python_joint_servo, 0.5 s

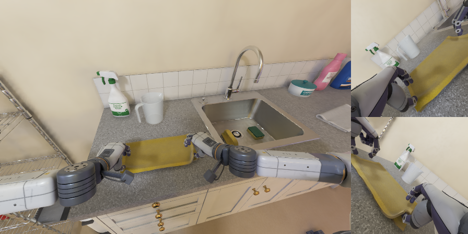R joints 54 70 -79 139 5 -46 72, 470 -155 43, 42 20 -88, 79 39 47, 34, tips 15 22 124, 23 72 125, 6 72 125, -10 40 66, -21 39 59. L joints 80 53 -99 140 19 -73 86, 467 117 49, 29 -7 -95, -92 23 -30, 35, tips 15 -22 124, 24 -71 125, 6 -72 125, -10 -40 66, -22 -40 59. Torso joints 694. Base. Head -11 39. Camera 134 -17 506, 76 -16 -63, -20 -98 0
right.servo_j([0.947, 1.223, -1.382, 2.426, 0.081, -0.795, 1.263])
right.gripper.move(0.034)
right.move_thumb(0.015, 0.022, 0.124)
right.move_index(0.023, 0.072, 0.125)
right.move_middle(0.006, 0.072, 0.125)
right.move_ring(-0.010, 0.040, 0.066)
right.move_little(-0.021, 0.039, 0.059)
left.servo_j([1.403, 0.930, -1.728, 2.440, 0.325, -1.281, 1.492])
left.gripper.move(0.035)
left.move_thumb(0.015, -0.022, 0.124)
left.move_index(0.024, -0.071, 0.125)
left.move_middle(0.006, -0.072, 0.125)
left.move_ring(-0.010, -0.040, 0.066)
left.move_little(-0.022, -0.040, 0.059)
torso.move(0.694)
base.move(0.000, 0.000, 0.000)
head.move(-0.201, 0.680)

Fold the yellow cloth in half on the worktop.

right.servo_j([1.242, 1.387, -1.331, 2.479, 0.787, -0.771, 0.827])
right.gripper.move(0.036)
right.move_thumb(0.015, 0.021, 0.124)
right.move_middle(0.006, 0.073, 0.125)
right.move_ring(-0.010, 0.041, 0.066)
left.servo_j([1.612, 1.123, -1.620, 2.484, 0.784, -1.109, 1.153])
left.gripper.move(0.036)
left.move_thumb(0.015, -0.021, 0.124)
left.move_index(0.024, -0.072, 0.125)
left.move_little(-0.021, -0.040, 0.059)
